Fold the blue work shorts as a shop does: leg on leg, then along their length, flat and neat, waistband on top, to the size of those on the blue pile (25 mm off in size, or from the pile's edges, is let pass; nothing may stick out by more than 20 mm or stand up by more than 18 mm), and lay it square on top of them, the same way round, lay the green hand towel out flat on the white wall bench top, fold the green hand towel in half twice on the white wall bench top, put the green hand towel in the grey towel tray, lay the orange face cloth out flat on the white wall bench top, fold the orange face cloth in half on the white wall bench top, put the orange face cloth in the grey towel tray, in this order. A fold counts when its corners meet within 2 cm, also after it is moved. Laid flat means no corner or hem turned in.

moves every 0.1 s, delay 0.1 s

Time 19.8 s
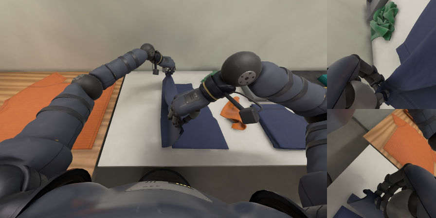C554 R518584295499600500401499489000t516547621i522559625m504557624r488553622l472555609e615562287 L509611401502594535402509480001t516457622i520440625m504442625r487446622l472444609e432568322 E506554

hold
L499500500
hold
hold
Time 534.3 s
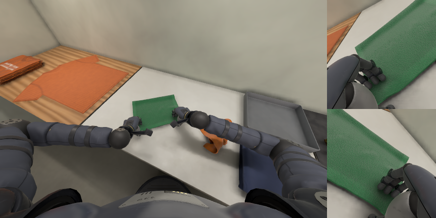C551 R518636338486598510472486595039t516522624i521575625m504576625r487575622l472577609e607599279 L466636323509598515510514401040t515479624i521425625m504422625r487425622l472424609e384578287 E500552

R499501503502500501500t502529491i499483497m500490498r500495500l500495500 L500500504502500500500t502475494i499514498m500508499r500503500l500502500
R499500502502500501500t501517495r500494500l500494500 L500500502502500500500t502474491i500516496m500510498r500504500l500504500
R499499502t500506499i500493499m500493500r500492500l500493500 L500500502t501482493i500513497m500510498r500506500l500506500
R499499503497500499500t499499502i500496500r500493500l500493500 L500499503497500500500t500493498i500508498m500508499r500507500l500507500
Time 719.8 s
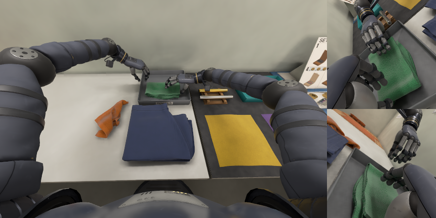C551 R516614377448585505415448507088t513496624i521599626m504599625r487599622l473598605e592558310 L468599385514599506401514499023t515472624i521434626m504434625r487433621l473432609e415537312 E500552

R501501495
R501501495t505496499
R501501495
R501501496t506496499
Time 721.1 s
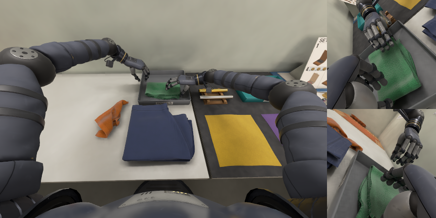C551 R516613374448585505415448506090t516494625i521599626m504599625r487599622l473599605e596558308 L468599385514599506401514499023t515472624i521434626m504434625r487433621l473432609e415537312 E500552

R501501495t504496499
R500501495
R500501496t504496498
hold
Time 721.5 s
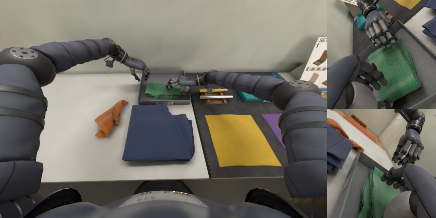C551 R516613372448585505415448506091t515493624i521599626m504599625r487599622l473599605e597557307 L468599385514599506401514499023t515472624i521434626m504434625r487433621l473432609e415537312 E500552

Rt504497499
Rt504498499
R500501499
R500500499
R501497498t503499500
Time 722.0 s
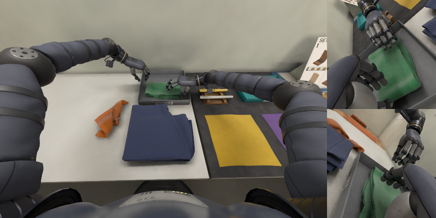C551 R517613372448585505415448506091t516493623i521599626m504599625r487599622l473599605e597557307 L468599385514599506401514499023t515472624i521434626m504434625r487433621l473432609e415537312 E500552

R500495497
R499494496t501500501
R498495496t498501501
R497497496t497502501
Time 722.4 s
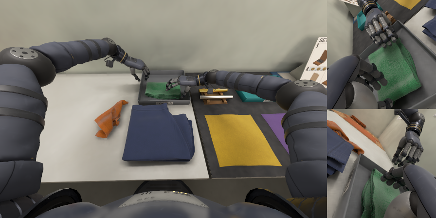C551 R516611370448585504415448507092t518492624i521599626m504599625r487599622l473599605e599556306 L468599385514599506401514499023t515472624i521434626m504434625r487433621l473432609e415537312 E500552

R496498496
R495498495
R495499496t499501500
R495499496
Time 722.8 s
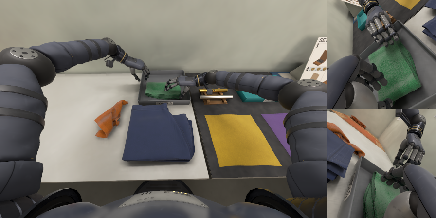C551 R514611368448585504415448507090t516494625i521599626m504599625r487599622l473599605e600555306 L468599385514599506401514499023t515472624i521434626m504434625r487433621l473432609e415537312 E500552

R494500497
R495502498
R496503498
hold
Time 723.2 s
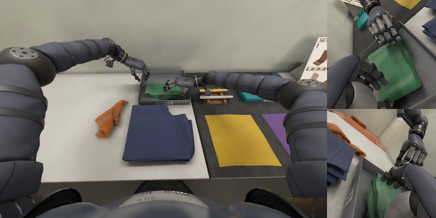C551 R512612367448585504415448507090t515495624i521599626m504599625r487599622l473599605e599555306 L468599385514599506401514499023t515472624i521434626m504434625r487433621l473432609e415537312 E500552

R499500500
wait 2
R499500501
R499500502
R499501502
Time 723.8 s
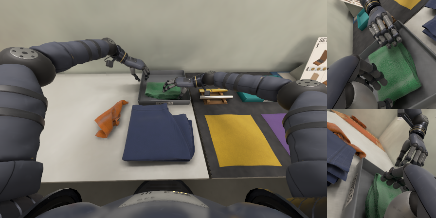C551 R512612367448585504415447507090t515495624i521599626m504599625r487599622l473599605e599556306 L468599385514599506401514499023t515472624i521434626m504434625r487433621l473432609e415537312 E500552

R499502502
R499503501
R499503500
R500503500
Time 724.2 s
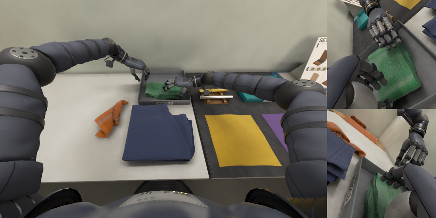C551 R511613368448585504415447507090t515494624i521599626m504599625r487599622l473599605e598556307 L468599385514599506401514499023t515472624i521434626m504434625r487433621l473432609e415537312 E500552

R501503500
R502503500
R503502501
R504502502
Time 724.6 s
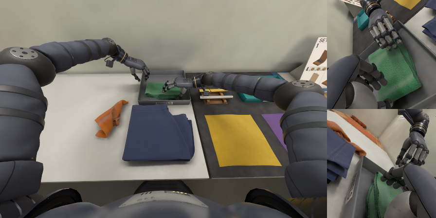C551 R512613368448585504415448507089t515496625i521599626m504599625r487599622l473599605e598557307 L468599385514599506401514499023t515472624i521434626m504434625r487433621l473432609e415537312 E500552

R504502502t499497499
R504501502
R504501502t498495499
R504501503t497494499
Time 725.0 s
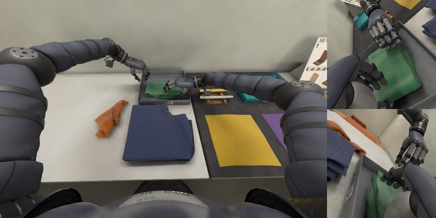C551 R513613369448585504415448507087t516498625i521599626m504599625r487599622l473599605e598557307 L468599385514599506401514499023t515472624i521434626m504434625r487433621l473432609e415537312 E500552

R504501503t497494499
R504501503t497493498
R503501504t497493498
R503501504
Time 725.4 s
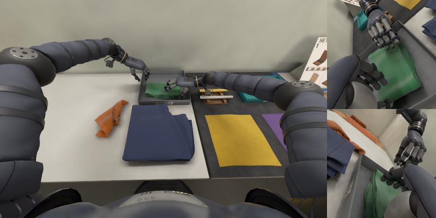C551 R514613370448585504415447507088t516497625i521599626m504599625r487599622l473599605e598557307 L468599385514599506401514499023t515472624i521434626m504434625r487433621l473432609e415537312 E500552

R502501504t496493498
R502501504t496493498
R501501505
hold
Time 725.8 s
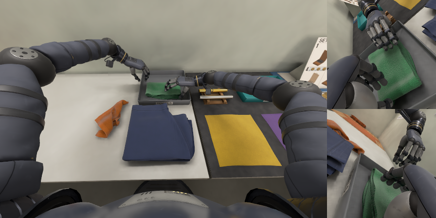C551 R515613371448585504415448507090t516494624i521599626m504599625r487599622l473599605e597557308 L468599385514599507401514499023t515472624i521434626m504434625r487433621l473432609e415537312 E500552

Rt495494498
Rt495495498
hold
Rt494495499
R501499500t494496499
R502497499
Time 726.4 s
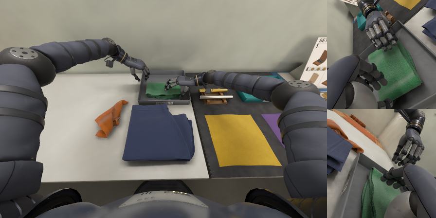C551 R515613372448585504415448507092t514492624i521599626m504599625r487599622l473599605e597557308 L468599385514599506401514499023t515472624i521434626m504434625r487433621l473432609e415537312 E500552

R502496497
R501495496t498499499
R501495495t501501500
R500496494t504504501
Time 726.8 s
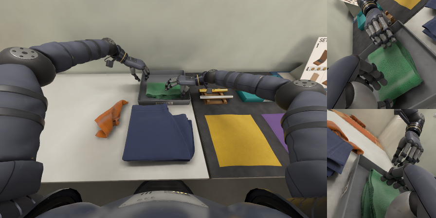C551 R515611370448585505415448507094t511490623i521599626m504599625r487599622l473599605e599556306 L468599385514599506401514499023t515472624i521434626m504434625r487433621l473432609e415537312 E500552

R500496494
R500497494t503503501
R501498497
R500499499
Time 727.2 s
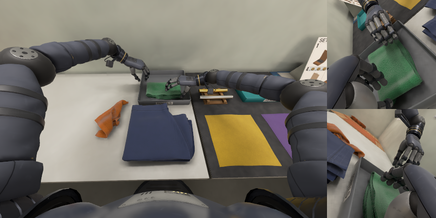C551 R515610368448585505415447507090t515494624i521599626m504599625r487599622l473599605e601555305 L468599385514599506401514499023t515472624i521434626m504434625r487433621l473432609e415537312 E500552

hold
hold
hold
R503496499500500497500
R506493499499500494500
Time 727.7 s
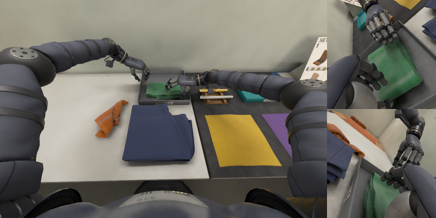C551 R516609368449586504414449507090t515494624i521599626m504599625r487599622l473599605e601554305 L468599385514599506401514499023t515472624i521434626m504434625r487433621l473432609e415537312 E500552

R507490501499500493500
R507490502500500494500
R506490504500500496500
R507490505500500497500
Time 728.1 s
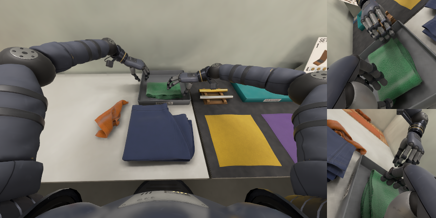C551 R519605369456590504410456507090t515494624i521599626m504599625r487599622l473599605e601547305 L468599385514599506401514499023t515472624i521434626m504434625r487433621l473432609e415537312 E500552

R507490505500500497500e497487501
R506490504500500497500
R503494502
R501498501
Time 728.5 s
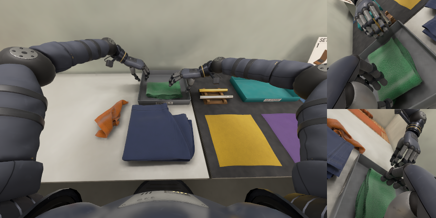C551 R522602371460592504409460507090t515494624i521599626m504599625r487599622l473599605e600543305 L468598385514599506401514499023t515472624i521434626m504434625r487433621l473432609e415537312 E500552

hold
hold
L505498499500493499500t500503500i500497500m500497500r500497500l500496500
R499500500 L509496498500486497500t500504500i500496500m500496500r500496500
R499501500 L511495497500484496500t500506500i500494500m500494500r500494500l500494500
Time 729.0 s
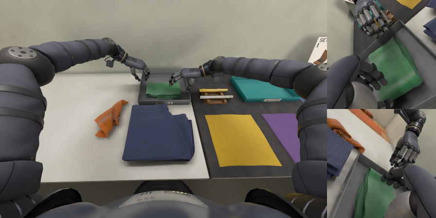C551 R522602371460592504409460507090t515494624i521599626m504599625r487599622l473599605e600543305 L469598385514599507401515492026t515474624i521432626m504433625r487432621l473430609e412535310 E500552

R499501500500501501500 L511495497500484496500t500503500i500497500m500497500r500497500l500497500
L512496497500483496500t500506500i500494500m500494500r500494500l500494500
R500501499 L512496498500483496500t500503500i500497500m500497500r500497500l500497500
R500501499 L511497497500484496500t500507500i500493500m500493500r500493500l500493500
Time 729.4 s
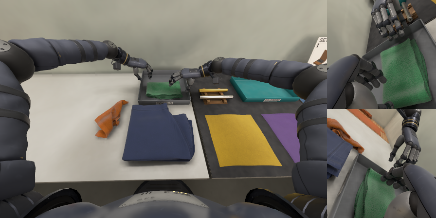C551 R521602371459591504409459508090t515494624i521599626m504599625r487599622l473599605e600543305 L474596384518598511408520468037t515479624i521426626m504427625r487426622l473424609e408529307 E500552

R500501500 L511498497500484496500t500503500i500498500m500498500r500498500l500498500
R499501500500501501500 L511499498500484497500t500508500i500493500m500493500r500493500l500494500
R499501500 L511499498500484497500t500503500i500498500m500498500r500498500l500498500
R500502500 L511499497500484497500t500508500i500493500m501492500r500492500l501495500
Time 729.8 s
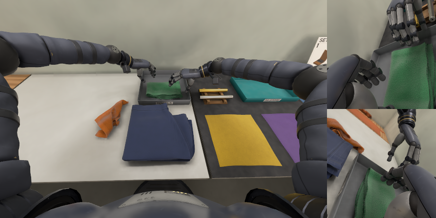C551 R521603371458591504410458509090t515494624i521599626m504599625r487599622l473599605e600544305 L479595383520597515419525447049t515485624i521421626m503421626r487420622l472418610e409522305 E500552

L511499497501483497500t500503500i500498500m501497500r501497500l500497500
R499501500 L511500497502483498500t500507500i500493500m500493500r501493500l500493499
R499501500500501501500 L512500498502485498500t500503500i500497500m500497500r500498500l500496500
L511499499503488498500t500507500i500493500m500493500r500493500l500495499e516489501
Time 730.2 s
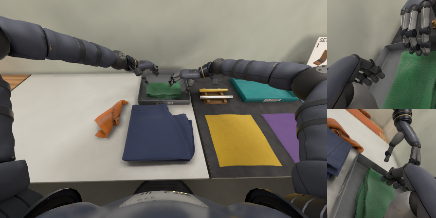C551 R521603371458591504410458509090t515494624i521599626m504599625r487599622l473599605e600545305 L484595382519596522436529429061t515491624i521415626m504415626r488414622l472412609e417513304 E500552

R500501500 L507501499502490500500e505498501
L504503499501491501500r500496500l500497499e502502502
L504503498500491500500t500504500i500496500m500497500r500497500l500496498e503502502
R499501500 L508501498501488499500m500497500r500497500e504503503
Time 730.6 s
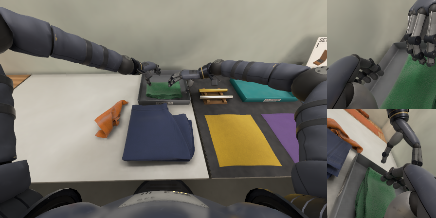C551 R521604371457590505410457510090t515494624i521599626m504599625r487599622l473599605e600545305 L487596382516595527448531421072t515497624i521410626m504409626r488409622l472408608e419513305 E500552

R500501499500501501500 L511502497502485499500t500504500i500495500m500496500r500496500l500496498e505508506
R499501500 L511503498502484499500t500504500m500496500r500496500l500496499e505512508
R499502500501501501500 L510503498502484499500t500505500i500496500m500495500r500495500l500496499e506514509
L508503497503483499500t500504500i500496500m500496500r500496500l500497499e507516509
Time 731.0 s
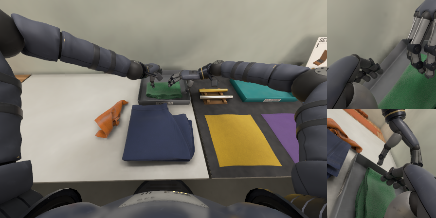C551 R520604371457590505411456511090t515494624i521599626m504599625r487599622l473599605e600546305 L490597382511594532467534412082t515502624i521405626m504405626r488404622l472403606e421517308 E500552

R499502499500500501500 L508504496503483499500t500503500m500497500r500497500l500498499e508518510
R498502500500501502500 L509506496503485499500e509519510
R497503500500502502500 L509509495502487499500r500499500e512522511
R497504500500502502500 L509513494502488500500e515520510
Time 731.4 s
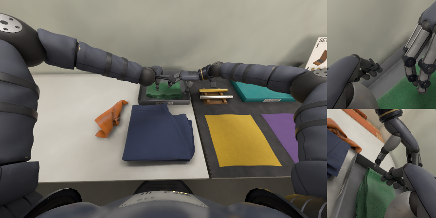C551 R519605371455589506412454512090t515494624i521599626m504599625r487599622l473599605e601547305 L494599380504593538489538408089t514506624i521401626m504401626r487401622l472402606e425525312 E500552

R496505500500502503500 L508515495503489500500e514520509
R496507500501503503500 L506517496502493500500e509524508
R496507500501504503500 L503518497501496500500e504523506
R495508500501503503500 L502518499e500521504
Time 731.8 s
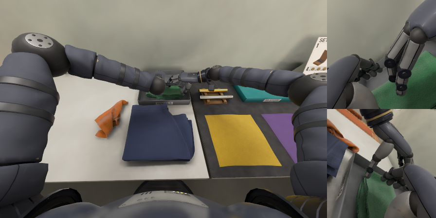C551 R518608371452587509414451515090t515494624i521599626m504599625r487599622l473599605e602551304 L497606378499592540501540408089t514506624i521401626m504401626r487400622l473402606e429535315 E500552

R496509499500503503500 L501516499e497522503
R498506500500502502500 L500510499e498517502
hold
L500500500
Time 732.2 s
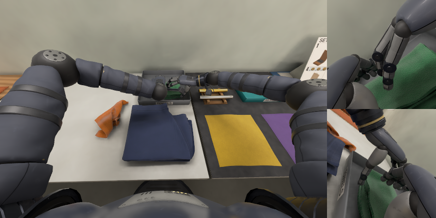C551 R516610371449585511416448517090t515494624i521599626m504599625r487599622l473599605e602554304 L497612378499591541502541409089t514506624i521401626m504401626r487400622l473402606e428541316 E500552

hold
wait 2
R499501500 L500501500
R498502499 L500503501
R498502499 L500504501
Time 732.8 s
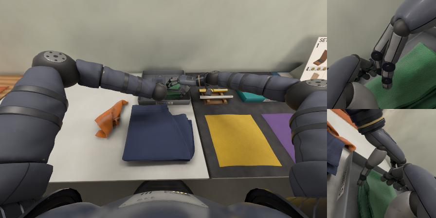C551 R516611371449585511416448517090t515494624i521599626m504599625r487599622l473599605e602554304 L497612378499591541502541409089t514506624i521401626m504401626r487400622l473402606e428542316 E500552

R499502500 L500504501
R499503500 L501504500
R499503500500500501500 L501504500
R500503500 L500504500
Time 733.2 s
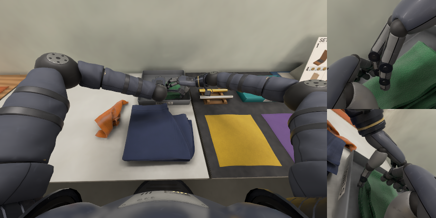C551 R515612371449585511416448517090t515494624i521599626m504599625r487599622l473599605e602555304 L497614378499591541502541409089t514506624i521401626m504401626r487400622l473402606e429543317 E500552

R500503500 L500504500
R500503500 L500504500
R500503499 L500503500
Lt501500500
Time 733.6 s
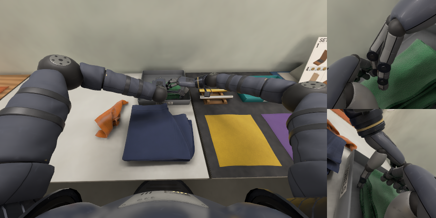C551 R515613371448585511417447517090t515495624i521599626m504599625r487599622l473599605e602556304 L497615378499591541502541409089t514505624i521401626m504401626r487400622l473402606e429544317 E500552

R500502500
Rt501499500
Lt501501500
Rt502499500
L499501500
L498501499
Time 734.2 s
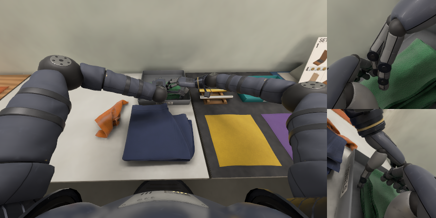C551 R516613371449585511417447517089t514495625i521599626m504599625r487599622l473599605e602556305 L497615378499591540502540409088t515505625i521401626m504401626r487400622l473402606e429544317 E500552

Rt502498500 L498501499
L498501499t500502500
L498501499t500503499
L498501499t499503499
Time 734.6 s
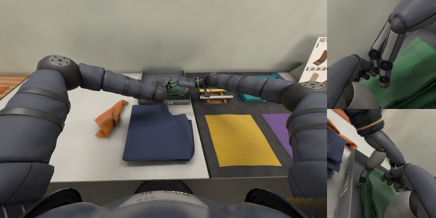C551 R516613371449585511417447517089t515495625i521599626m504599625r487599622l473599605e602556305 L497615378499591540502541409088t516504625i521401626m504401626r487400622l473402606e428544317 E500552

Rt502497499 L498501499
L497501499t498503499
Lt497504499
L497501500
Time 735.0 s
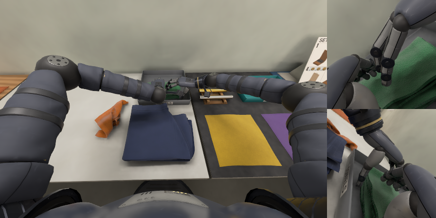C551 R515613371449585511417447517089t515495625i521599626m504599625r487599622l473599605e602556305 L496615377499591540502540409089t517505625i521401626m504401626r487400622l473402606e427544317 E500552

hold
Rt501497499 Lt496503499
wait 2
Rt501496500 L500500500t496502499
L500498500
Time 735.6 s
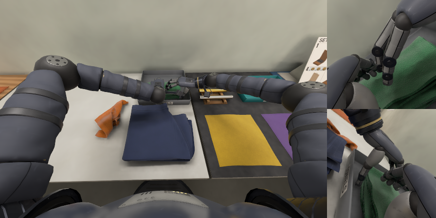C551 R515613371449585511417447517090t515495624i521599626m504599625r487599622l473599605e602556305 L495615377499591540502540409090t515507624i521401626m504401626r487400622l473402606e427544316 E500552

L501497501
Rt501496499 L502496502t500499500
L503496502t502498501
Rt501496498 L503497501
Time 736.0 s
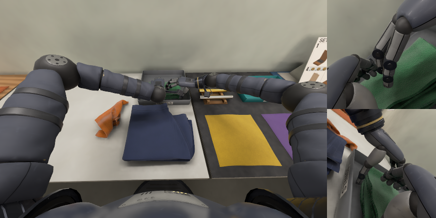C551 R515613371449585511417447517090t515495625i521599626m504599625r487599622l473599605e602556305 L496614378499591541502541409091t513507624i521401626m504401626r487400622l473402606e427543316 E500552

L503498502e503495500
L503498502t501499500
Rt501496499 L502499503
L501502503
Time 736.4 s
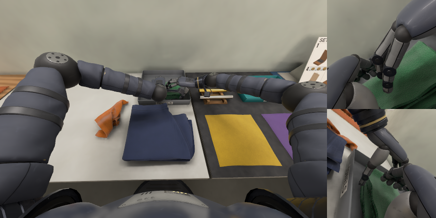C551 R515613371449585511417447517090t515494624i521599626m504599625r487599622l473599605e602556305 L497613379499591541502541409089t515505624i521401626m504401626r487400622l473402606e429542317 E500552

L500504502
L500504501
L500504500
L500504500
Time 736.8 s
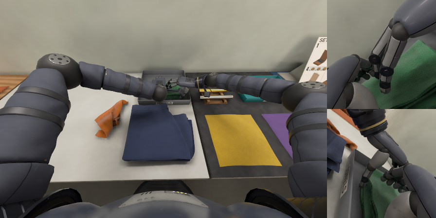C551 R515613371449585511417447517090t515494624i521599626m504599625r487599622l473599605e602556305 L497614379499591541502541409089t515506624i521401626m504401626r487400622l473402606e429543317 E500552

hold
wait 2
Rt501497500 L499501500
L498501500
L497502500t500501500
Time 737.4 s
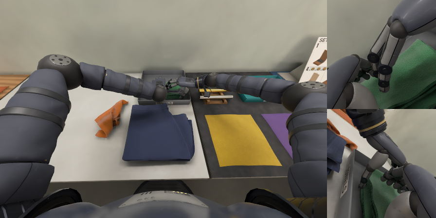C551 R515613371448585511417447517090t515494624i521599626m504599625r487599622l473599605e602556305 L497615379499591540502540409089t515505624i521401626m504401626r487400622l473402606e429543317 E500552

L497502500
Rt501496499 L497501501
L496501501t498502500
hold
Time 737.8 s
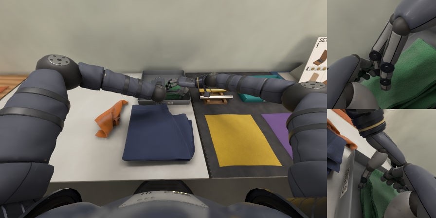C551 R515613371448585511417447517090t515495625i521599626m504599625r487599622l473599605e602556305 L496615379499591540502540409089t517505625i521401626m504401626r487400622l473402606e428544317 E500552

L497502501t497501500
L497502501
hold
Rt501495499 Lt496500499
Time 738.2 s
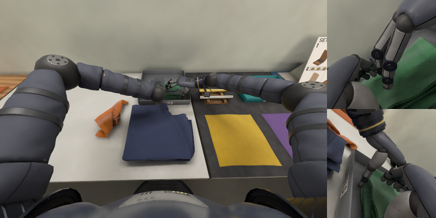C551 R515613371448585511417447517090t515495625i521599626m504599625r487599622l473599605e602556305 L495615379499592540502540409090t517506625i521401626m504401626r487400622l473402606e427544317 E500552

hold
hold
hold
R501498500 L498496498t497499500
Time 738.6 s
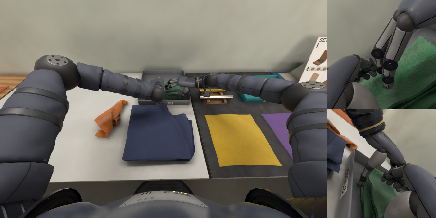C551 R515613371448585511417447517090t515495625i521599626m504599625r487599622l473599605e602556305 L495615379499592540502540408091t515507624i521401626m504401626r487400622l473402606e427544317 E500552

R501495499 L497490496
R501495498 L496486497t499499500
R500496497t500500499 L495485498t502499501e494486497
R500497497t500503500 L494485499
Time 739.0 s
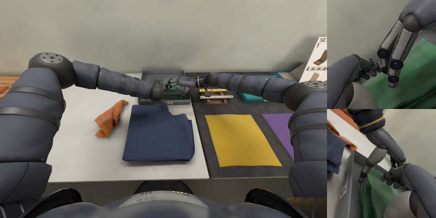C551 R516611370448585511417447517094t516490624i521599626m504599625r487599622l473599605e603555304 L494611378499591541502541409090t513506624i521401626m504401626r487400622l473402606e425540315 E500552

R500498497t499504501 L494485500
R499499497 L493487500t501500500
R499500497 L492487500
R500500497 L490488500
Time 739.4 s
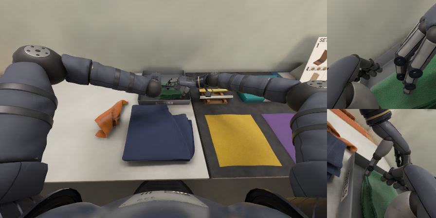C551 R515611369448585511417447517091t515494625i521599626m504599625r487599622l473599605e603554303 L491605378499591541502541409089t515506625i521401626m504401626r487400622l473402606e421536314 E500552

R501500497 L490488500
R500501497 L489489500
R500501497 L488490500
R500501497 L487491500e489491494
